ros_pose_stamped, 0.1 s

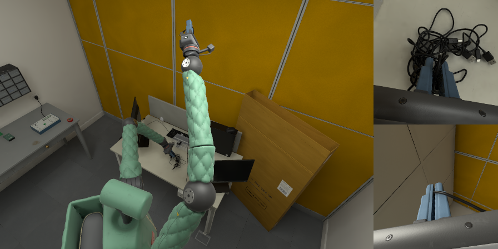R 460 486 1464, 15 84 53, 49 40 -78, 2. L 447 876 60, 46 -32 -83, -56 -83 0, 11. Camera 199 -455 1793, 20 69 -69, 97 -25 3
right_pose: {position: {x: 0.4605, y: 0.4862, z: 1.4638}, orientation: {x: -0.484, y: -0.059, z: -0.259, w: 0.834}}
right_gripper: {position: 0.0021}
left_pose: {position: {x: 0.4471, y: 0.8764, z: 0.0596}, orientation: {x: 0.913, y: -0.282, z: 0.280, w: 0.086}}
left_gripper: {position: 0.0111}

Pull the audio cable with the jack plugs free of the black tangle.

right_pose: {position: {x: 0.4604, y: 0.4867, z: 1.4637}, orientation: {x: -0.484, y: -0.059, z: -0.259, w: 0.834}}
right_gripper: {position: 0.0000}
left_pose: {position: {x: 0.4458, y: 0.8771, z: 0.0473}, orientation: {x: 0.917, y: -0.287, z: 0.263, w: 0.083}}
left_gripper: {position: 0.0271}
